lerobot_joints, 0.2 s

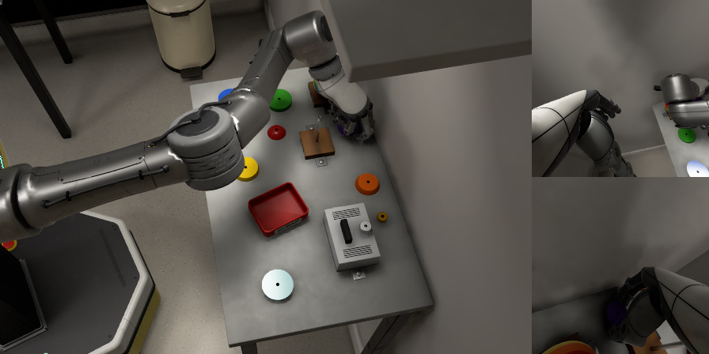R joints 94 40 -98 71 75 -92 122, 803 -264 18, 0 -1 -100, 31 -95 1, 42, tips 14 23 134, 25 80 135, 7 81 135, -11 43 67. L joints 107 40 -62 93 77 -97 74, 675 5 312, 0 0 -100, -100 0 0, 104, tips 9 10 133, 25 -112 135, 7 -113 135, -11 -113 131. Torso joints 565. Base. Camera 338 -782 969, 23 45 -87, 88 -47 -1
{"right_j1.pos": 94.1, "right_j2.pos": 39.6, "right_j3.pos": -98.1, "right_j4.pos": 70.6, "right_j5.pos": 74.9, "right_j6.pos": -91.6, "right_j7.pos": 122.3, "right_grip.pos": 40, "right_thumb_x.pos": 14.0, "right_thumb_y.pos": 22.7, "right_thumb_z.pos": 133.8, "right_index_x.pos": 25.3, "right_index_y.pos": 80.0, "right_index_z.pos": 135.5, "right_middle_x.pos": 6.9, "right_middle_y.pos": 81.1, "right_middle_z.pos": 135.4, "right_ring_x.pos": -11.0, "right_ring_y.pos": 43.2, "right_ring_z.pos": 67.4, "left_j1.pos": 107.2, "left_j2.pos": 39.7, "left_j3.pos": -62.0, "left_j4.pos": 92.6, "left_j5.pos": 76.6, "left_j6.pos": -97.3, "left_j7.pos": 73.9, "left_grip.pos": 100, "left_thumb_x.pos": 8.8, "left_thumb_y.pos": 9.9, "left_thumb_z.pos": 133.1, "left_index_x.pos": 24.9, "left_index_y.pos": -112.4, "left_index_z.pos": 134.9, "left_middle_x.pos": 6.5, "left_middle_y.pos": -112.6, "left_middle_z.pos": 135.3, "left_ring_x.pos": -11.3, "left_ring_y.pos": -113.2, "left_ring_z.pos": 131.3, "t1.pos": 564.7, "forward.pos": 0.0, "left.pos": 0.0, "turn_left.pos": 0.0}

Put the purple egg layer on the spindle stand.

{"right_j1.pos": 94.1, "right_j2.pos": 39.6, "right_j3.pos": -98.1, "right_j4.pos": 70.6, "right_j5.pos": 74.9, "right_j6.pos": -91.6, "right_j7.pos": 122.3, "right_grip.pos": 26, "right_thumb_x.pos": 14.0, "right_thumb_y.pos": 27.5, "right_thumb_z.pos": 132.9, "right_index_x.pos": 24.8, "right_index_y.pos": 76.4, "right_index_z.pos": 134.5, "right_middle_x.pos": 6.9, "right_middle_y.pos": 78.4, "right_middle_z.pos": 134.7, "right_ring_x.pos": -11.0, "right_ring_y.pos": 44.2, "right_ring_z.pos": 64.4, "left_j1.pos": 107.2, "left_j2.pos": 39.7, "left_j3.pos": -62.0, "left_j4.pos": 92.6, "left_j5.pos": 76.6, "left_j6.pos": -97.3, "left_j7.pos": 73.9, "left_grip.pos": 100, "left_thumb_x.pos": 8.8, "left_thumb_y.pos": 9.9, "left_thumb_z.pos": 133.1, "left_index_x.pos": 24.9, "left_index_y.pos": -112.4, "left_index_z.pos": 134.9, "left_middle_x.pos": 6.5, "left_middle_y.pos": -112.6, "left_middle_z.pos": 135.3, "left_ring_x.pos": -11.3, "left_ring_y.pos": -113.2, "left_ring_z.pos": 131.3, "t1.pos": 564.7, "forward.pos": 0.0, "left.pos": -0.1, "turn_left.pos": 0.0}
